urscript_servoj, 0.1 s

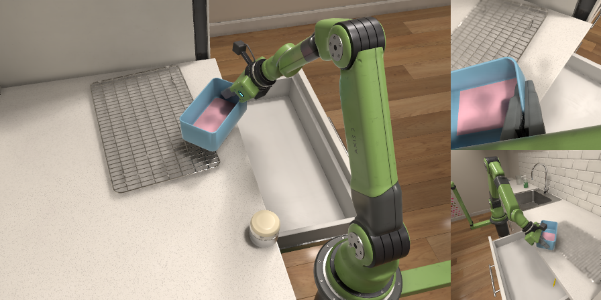R joints -5 33 106 69 32 62, 507 156 985, 46 50 -73, 74 -67 1, 2. Camera -287 337 1748, 62 -15 -77, -22 -97 0
servoj([-0.0947, 0.5730, 1.8485, 1.2008, 0.5649, 1.0850])
rq_move(250)

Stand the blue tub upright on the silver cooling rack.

servoj([-0.2005, 0.6679, 1.6661, 1.0950, 0.5462, 1.2768])
rq_move(254)
